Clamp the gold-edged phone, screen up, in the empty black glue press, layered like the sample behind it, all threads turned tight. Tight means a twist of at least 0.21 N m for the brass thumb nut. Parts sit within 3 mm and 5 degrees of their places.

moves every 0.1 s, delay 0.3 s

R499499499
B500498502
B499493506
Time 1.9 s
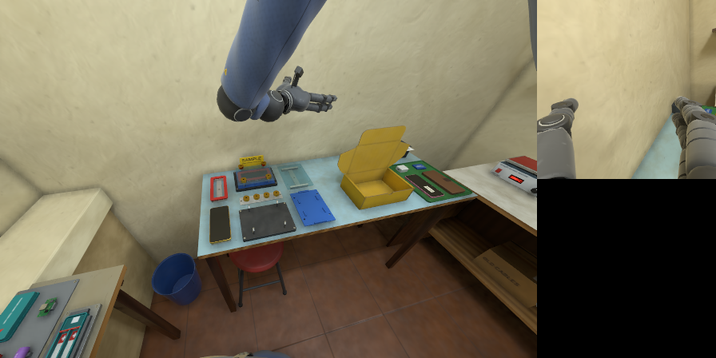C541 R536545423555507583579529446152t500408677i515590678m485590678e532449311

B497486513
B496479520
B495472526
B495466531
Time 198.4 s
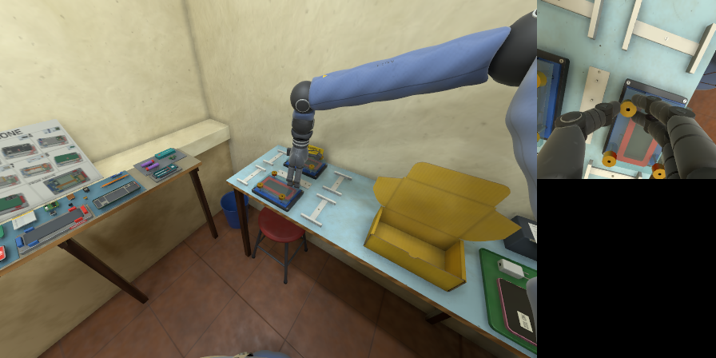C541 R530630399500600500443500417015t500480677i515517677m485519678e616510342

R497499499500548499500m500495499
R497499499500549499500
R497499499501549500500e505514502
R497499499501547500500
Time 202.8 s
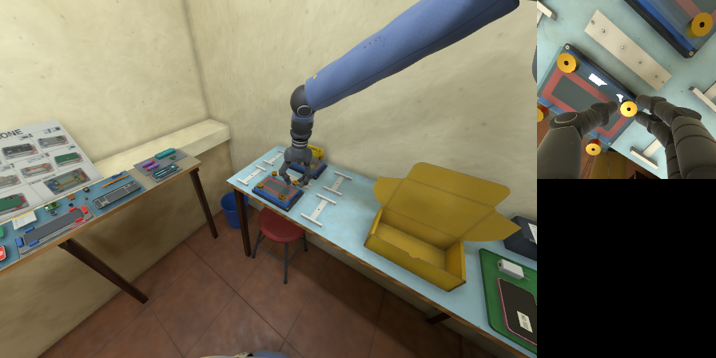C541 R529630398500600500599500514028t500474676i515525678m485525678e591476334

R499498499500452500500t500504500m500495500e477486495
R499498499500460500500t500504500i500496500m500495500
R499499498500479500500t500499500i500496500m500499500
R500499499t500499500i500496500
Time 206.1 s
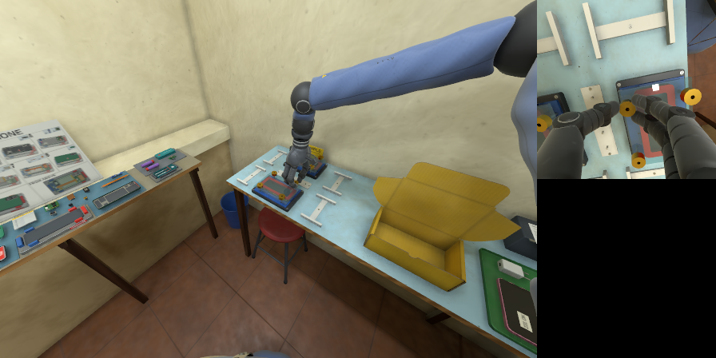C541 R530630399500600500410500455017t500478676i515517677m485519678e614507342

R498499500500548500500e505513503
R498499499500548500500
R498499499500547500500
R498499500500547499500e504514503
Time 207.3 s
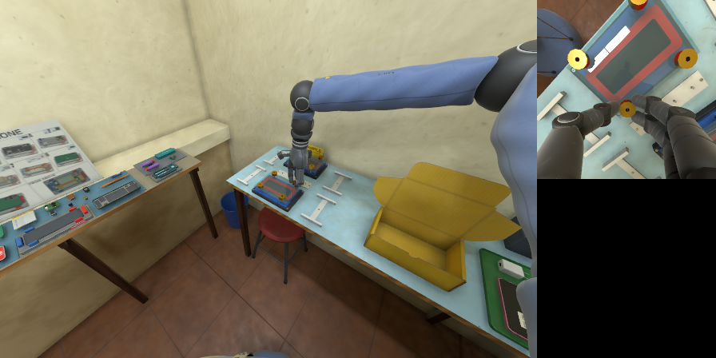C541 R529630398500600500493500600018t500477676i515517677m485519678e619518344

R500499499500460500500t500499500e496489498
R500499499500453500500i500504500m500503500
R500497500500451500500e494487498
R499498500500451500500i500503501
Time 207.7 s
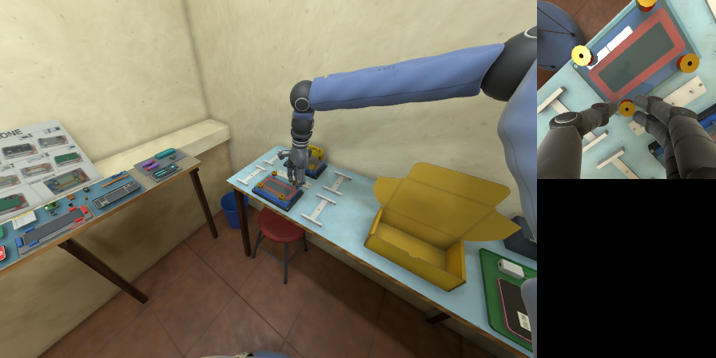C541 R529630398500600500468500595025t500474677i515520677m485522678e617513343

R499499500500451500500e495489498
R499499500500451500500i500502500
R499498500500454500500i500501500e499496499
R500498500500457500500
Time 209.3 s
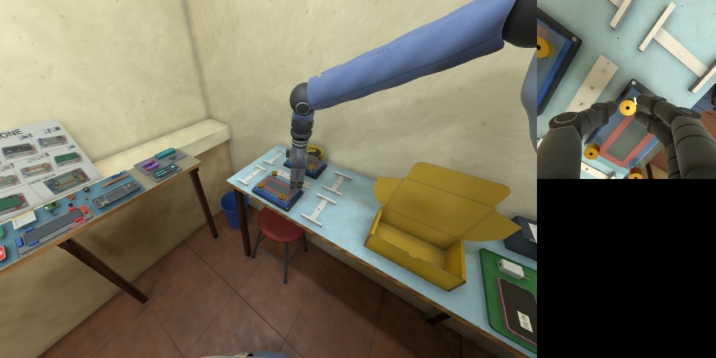C541 R529630399500600500510500400028t500474676i515525678m485525678e604490338

R499498499500451500500e486486496
R499499498500451500500
R499498498500450501500e485486496
R499498498500449501500
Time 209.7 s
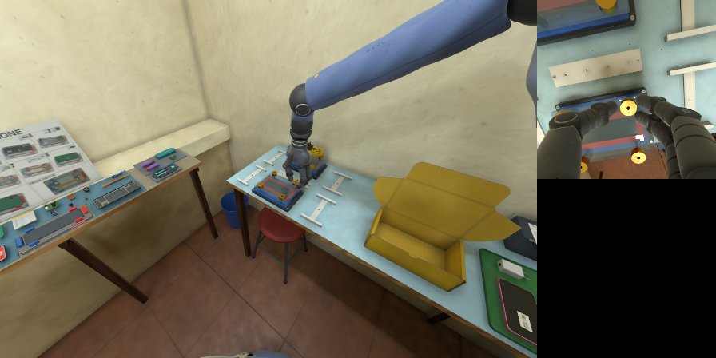C541 R529630399500600500574500433028t500474676i515525678m485525678e598483336

R499498499500449500500
R499499499500449500500e480488496
R499499498500449500500
R500498498500450500500t500505500i500495500m500495500
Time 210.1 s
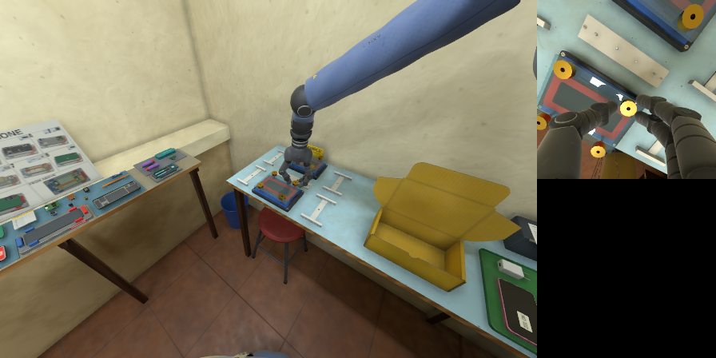C541 R529630399500600500600500504028t500474676i515525678m485525678e591476334

R500498499500451500500
R500498499500453500500i500495500m500495500e487494498
R499499498500465500500t500499500i500495500m500494500
R500499499500485500500t500499500i500495500m500499500
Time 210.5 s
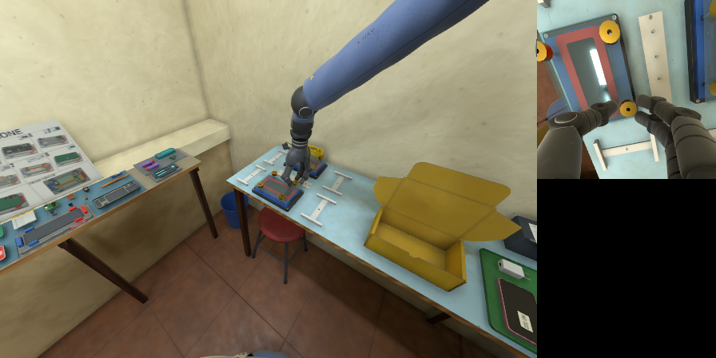C541 R529630398500600500569500572024t500476676i515523678m485523678e582470331

R499499500500497500500i500495500
Ri500495500
Ri500499500m500499500
Rt500504499i500498499m500496499
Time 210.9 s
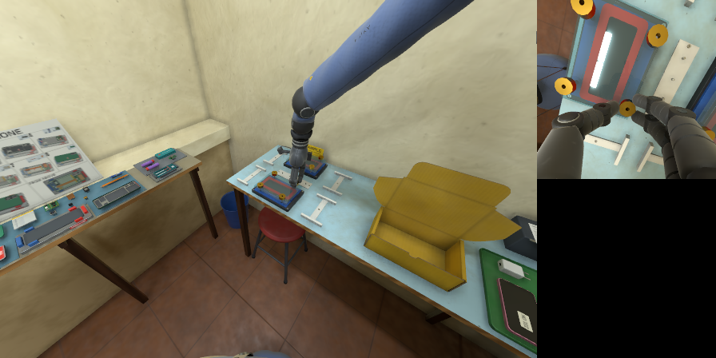C541 R529630398500600500535500594019t500476677i515517678m485519679e580468331

Rt500506498i500496498m500494498
R499498499500513500500
R498498499500533500500t500505498
R498499499500546500500t500505498i500495498m500494498e530522511
R498499499500550500500t500506498
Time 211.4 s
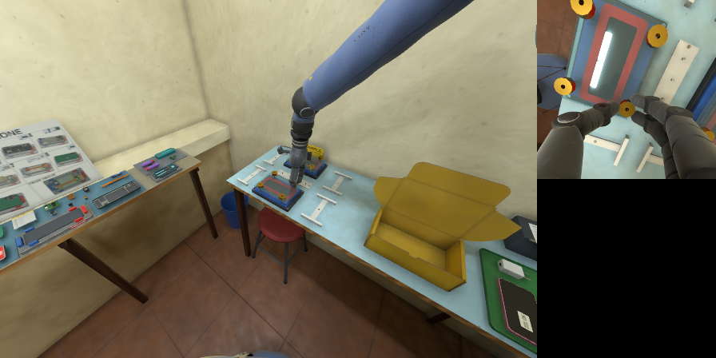C541 R529630398500600500537500593016t500478676i515515678m485518678e581469331

R499498500500551500500i500494498m500492498
R498498499500551499500t500506498
R498499499500551499500
R498499500501551500500e516519507
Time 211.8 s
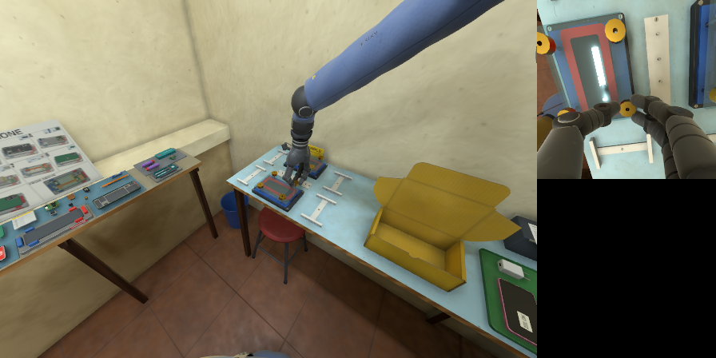C541 R529630398500600500587500548016t500479676i515515678m485518678e592477334

R498499499501550500500
R498498499500550500500m500492497
R498499500500549500500e512519507
R498499499500549500500i500493497
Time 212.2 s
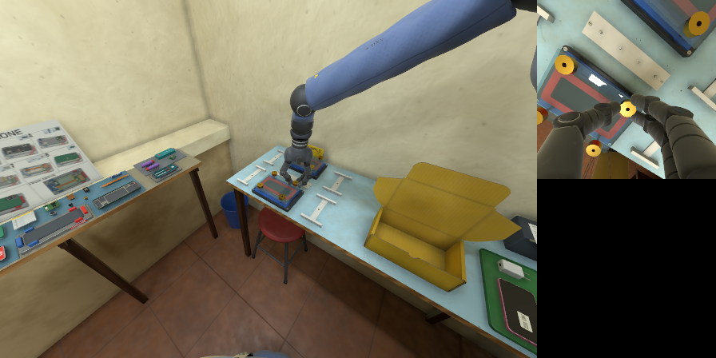C541 R529630399500600500596500474015t500479676i515516678m485518678e599484336

R498499499500549500500
R498499500500549500500e510518506
R498499500500549500500
R498498499500549500500
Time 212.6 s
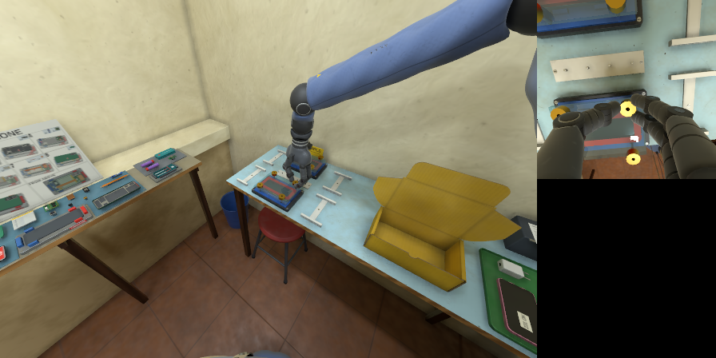C541 R529630399500600500553500415015t500479676i515515678m485518678e606492339

R498499500500549500500e508517505
R498499500500549499500
R498498500501549499500i500495498m500494498
R498499500501550500500e508517504
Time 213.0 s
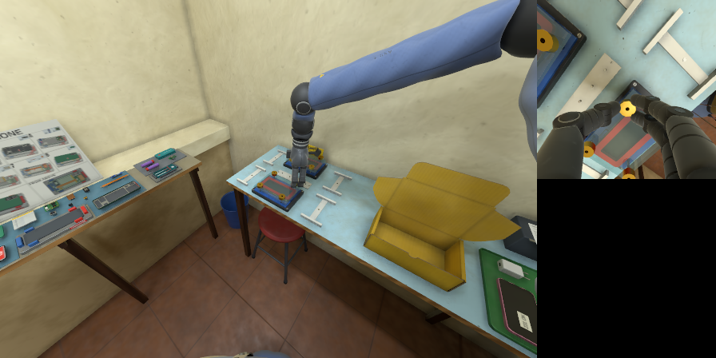C541 R530630399499600500481500402015t500479676i515515678m485517678e610499340

R498498500500550500500
R498499500500549500500
R498499500500549500500e506516504
R498498500500549500500
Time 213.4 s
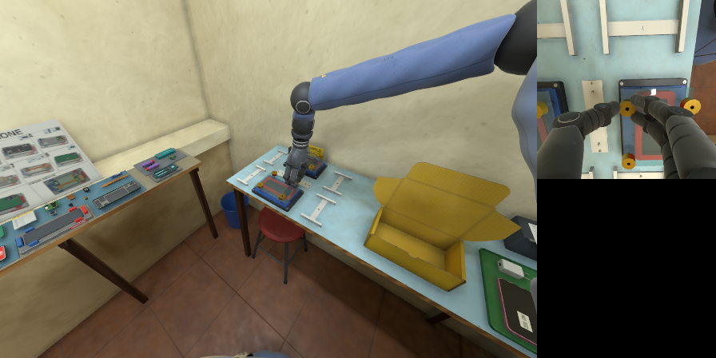C541 R530630399500600500419500441015t500479676i515515678m485517678e614505341

R498499500500549499500
R498499500501548499500e505514503
R498499499501547500500
R498499499500547500500e505513502
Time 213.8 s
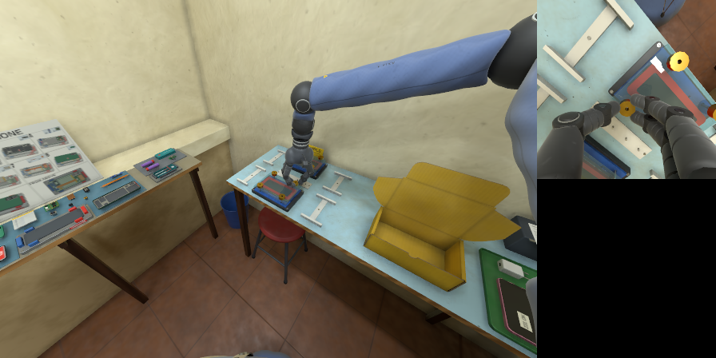C541 R530630398500600499401500511015t500478676i515515678m485517678e617512343

R499499499500547500500
R498499499500547499500
R498499499500547499500e503513503
R498499499500540500500t500504499i500497499m500496499
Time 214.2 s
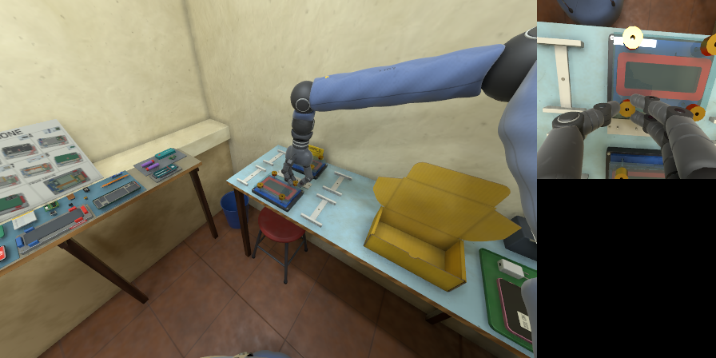C541 R529630398500600500433500574015t500478676i515515677m485517678e619516343

R499498499500520500500t500501500i500499500m500499500e500499500
R499498499500504500500t500499500i500501500m500501500e498490498
R499498499501497500500t500497500i500503500m500503500e496488498
R499498499500488500500t500496500i500504500m500504500e497489498
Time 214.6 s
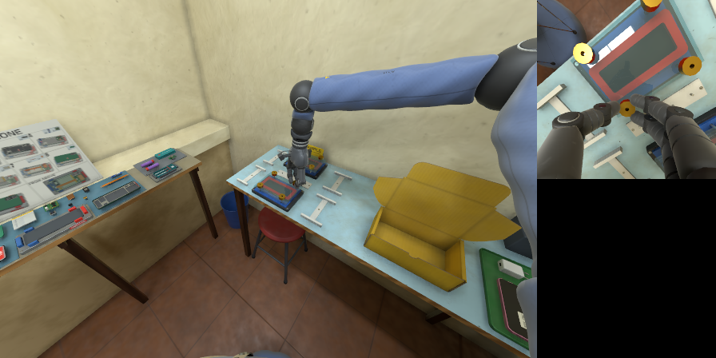C541 R529630398500600500488500599015t500478676i515515677m485518678e619519344

R500498499500471500500t500496500i500504500
R500499499500457500500t500499500m500503500e496490498
R500499500500452500500t500501500i500505500m500503500
R499498500500452500500t500501500e495488498
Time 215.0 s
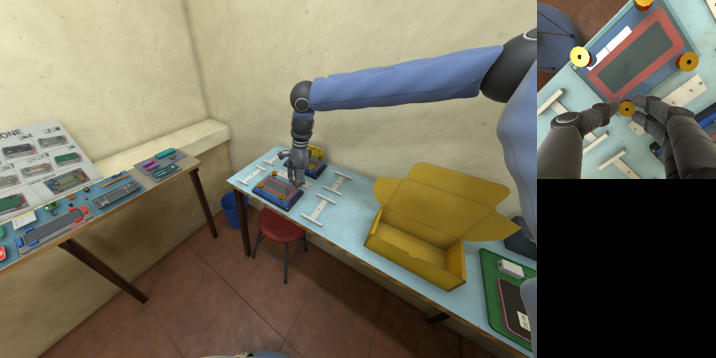C541 R529630398500600500475500597022t500475676i515518678m485521678e618514343

R499498500500452500500i500504500
R499498500500452500500e494488498
R500499500500453500500t500499500m500501500
R499499500500456500500e498498500
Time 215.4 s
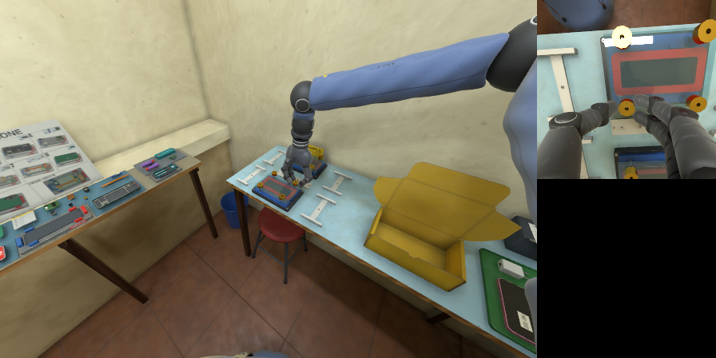C541 R530630398500600500418500557026t500475676i515523678m485524678e615508342

R500498500500457500500t500504500i500496500m500494499
R499499500500455500500
R498498500500455500500i500496500m500494500e493489498
R498499499500472500500t500499500i500496500m500496500
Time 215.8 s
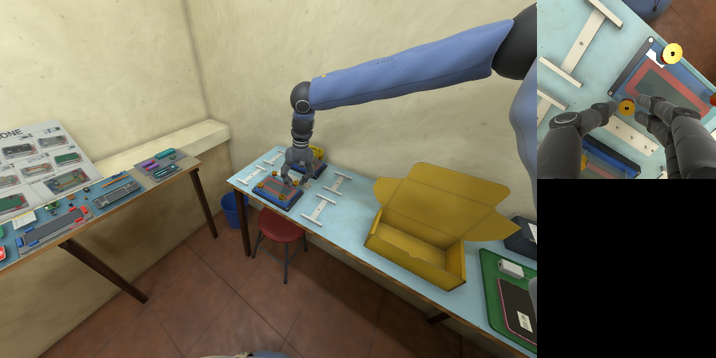C541 R530630399500600500400500491028t500474676i515524678m485525678e614504341

R498498499500490500500i500496500m500500501
Ri500495500m500501500
Rt500501500i500499500m500499500
Rt500504499i500498499m500497499
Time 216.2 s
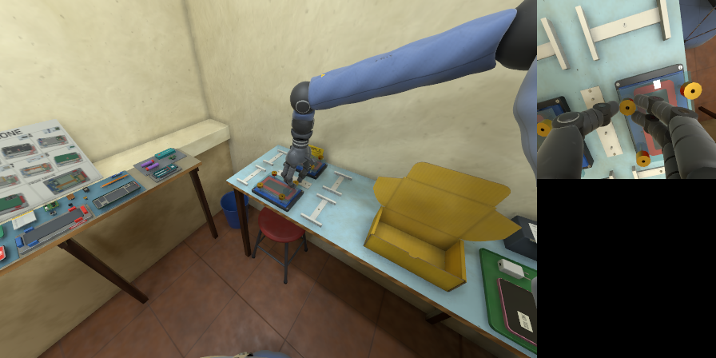C541 R530630399500600500418500443021t500476677i515520678m485518678e612501341

Rt500505499i500497499m500496499
R499499499500504500500t500504499i500498499
R499499499500521500500t500504499i500497499
R500499499500539500500t500505499i500496499m500496499e506513503
R500499498500547500500t500506498i500496498
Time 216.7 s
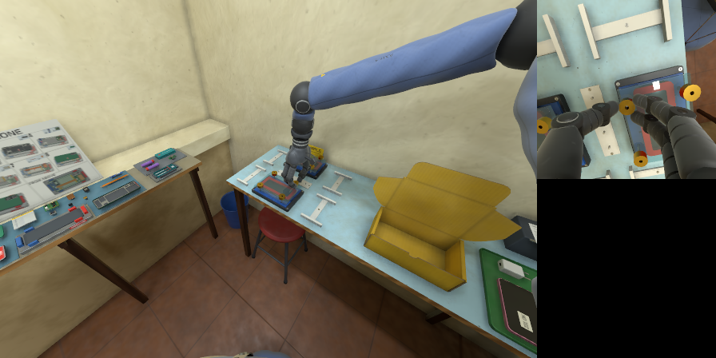C541 R530630399500600500418500443019t500477677i515519678m485518678e612501341

R499499498500548499500t500507498i500495498m500495498
R499499498500548499500i500494498m500494498e505515504
R498499498501548500500
R498499497501549500500e506515503
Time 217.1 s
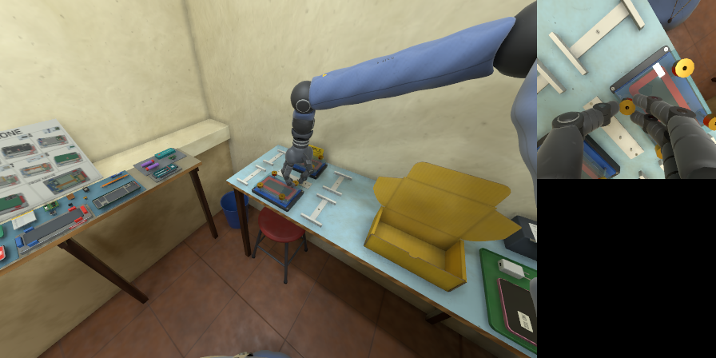C541 R530630399500600500400500498018t500477677i515518678m485517678e615507342

R498498498500549500500t500507497
R497499498500548500500e503514504
R497499498500548500500
R497498498500538500500t500504499i500498499m500497499e502509502
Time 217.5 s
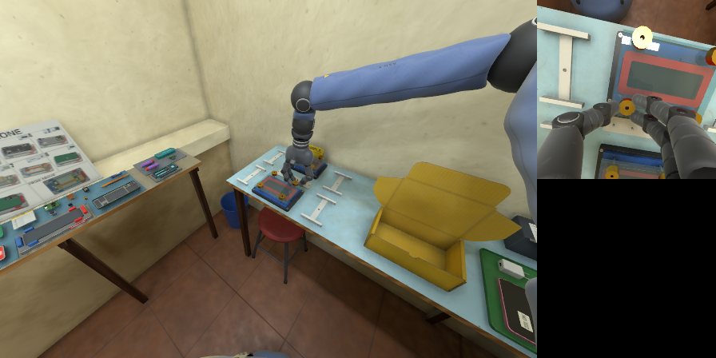C541 R530630398500600501424500566018t500477676i515518678m485517678e617512343

R497498498500518500500t500500501i500501500m500500501e497499501
R497497498t500498500i500502500m500502500e496491499
R498497499t500497500i500503500m500503500e495490499
R498494499t500496500i500504500m500503499e497491498
